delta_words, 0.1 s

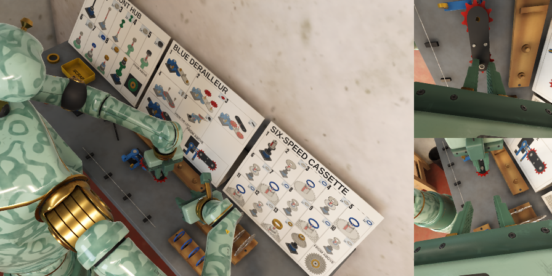R 106 1144 621, -37 71 60, 85 -1 52, 38. L 32 1241 756, -1 100 0, 90 1 43, 16. Base. Camera 1314, 12 80 59, 99 -14 0

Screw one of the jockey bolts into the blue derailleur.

R right 0 L left 1 ccw 30
